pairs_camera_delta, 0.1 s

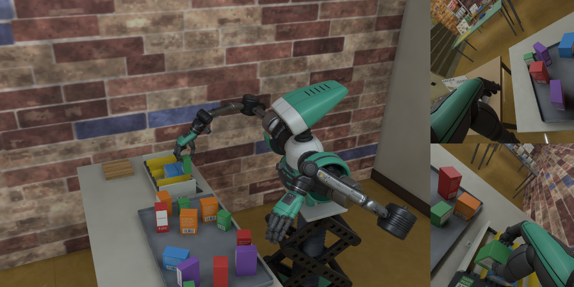R -142 70 1899, 0 89 45, -94 15 -30, 32, tips 15 23 124, 24 70 125, 7 70 125, -10 42 56, -22 42 51. L 215 282 1297, 2 90 43, 74 -30 60, 96, tips 15 12 123, 21 -106 124, 4 -106 125, -13 -107 122, -28 -104 102. Base. Camera 1914, 0 -90 -44

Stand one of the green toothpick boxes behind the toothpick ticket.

R: position x=-3 y=-1 z=+3 rotation rx=+0.1 ry=-2.2 rz=-1.2 grip=-15 thumb thumb_x=+1 thumb_y=+17 thumb_z=-4 index index_x=-1 index_y=-9 index_z=-2 middle middle_x=-1 middle_y=-7 middle_z=-2 ring ring_x=+0 ring_y=+0 ring_z=+0 little little_x=+0 little_y=+0 little_z=+0 | L: position x=+0 y=+0 z=+0 | base forward=+0 left=+0 turn_left=+0.0
